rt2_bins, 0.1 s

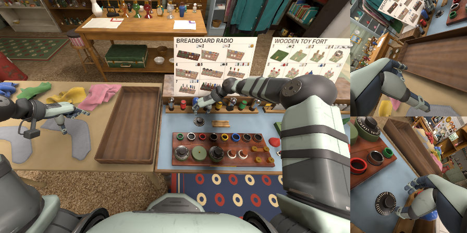R 564 -124 841, -1 0 -100, 0 100 0, 42, tips 12 12 104, 19 67 106, 5 67 105, -9 34 55. L 402 387 975, 0 0 -100, -86 50 0, 61, tips 12 11 103, 13 -89 104, 5 -36 62, -9 -34 55. Base. Camera 127 13 1397, 59 0 -81, 2 -100 1

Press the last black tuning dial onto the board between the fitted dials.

0 128 128 121 128 127 128 120 128 128 128 128 128 128 128 128 128 128 128 128 128 128 128 128 128 128 61 128 128 128 128 128 128 128 128 128 128 128 128 128 128 128
